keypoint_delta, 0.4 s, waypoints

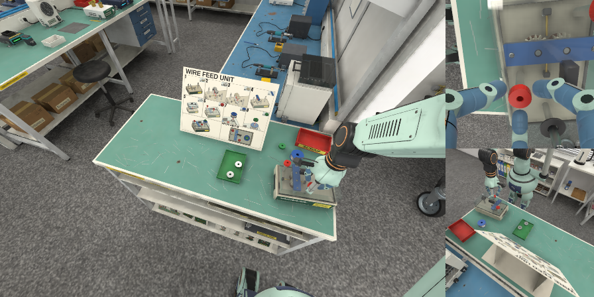R 309 578 256, -1 100 0, 70 0 71, 32, tips 0 -24 146, 21 12 147, -21 12 146. Base. Camera 1525, 0 82 58, 100 0 0

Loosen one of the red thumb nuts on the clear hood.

R499500500492500545512500455t500500500i500500500m501500500
